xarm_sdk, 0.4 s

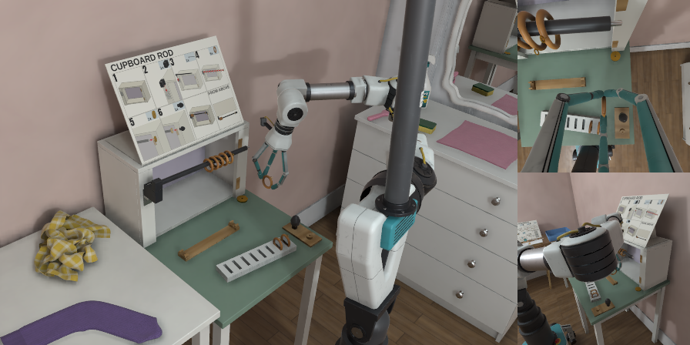R 535 -241 192, 27 1 -96, -61 -77 -18, 29, tips 0 -6 200, 6 3 201, -44 25 200. Base. Camera -282 939 1133, 49 -68 -54, -79 -61 7
arm.set_servo_cartesian([534.8, -241.3, 191.7, -169.4, -11.9, -40.8])
arm.set_gripper_position(143)
arm.move_thumb(0.0, -6.2, 200.1)
arm.move_index(6.1, 3.3, 200.8)
arm.move_middle(-43.8, 24.7, 199.5)
base.move(0.0, 0.0, 0.0)

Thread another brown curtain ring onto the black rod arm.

arm.set_servo_cartesian([606.9, -304.5, 246.3, -163.6, -19.4, -40.4])
arm.set_gripper_position(70)
arm.move_thumb(0.0, -2.8, 199.0)
arm.move_index(2.4, 2.1, 199.7)
arm.move_middle(-36.3, 20.9, 198.6)
